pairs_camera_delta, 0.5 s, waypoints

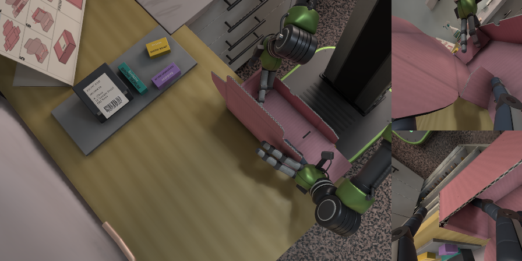R 168 -142 1169, -24 51 82, 9 86 -51, 117, tips 0 -65 146, 12 35 147, -12 103 128. L 206 42 1063, -66 -64 40, 57 -6 82, 126, tips 0 75 146, 12 -73 147, -12 -74 147. Base. Camera 1996, -9 -31 -95

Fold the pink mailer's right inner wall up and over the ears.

R: position x=-7 y=+5 z=-3 rotation rx=+6.2 ry=-11.0 rz=-20.9 grip=-3 thumb thumb_x=+0 thumb_y=+0 thumb_z=+0 index index_x=+0 index_y=-8 index_z=-3 middle middle_x=+0 middle_y=+0 middle_z=+0 | L: position x=+3 y=+2 z=+8 rotation rx=-2.0 ry=-0.5 rz=+0.4 thumb thumb_x=+0 thumb_y=+25 thumb_z=-16 index index_x=+0 index_y=+0 index_z=-1 | base forward=+0 left=+0 turn_left=+0.0
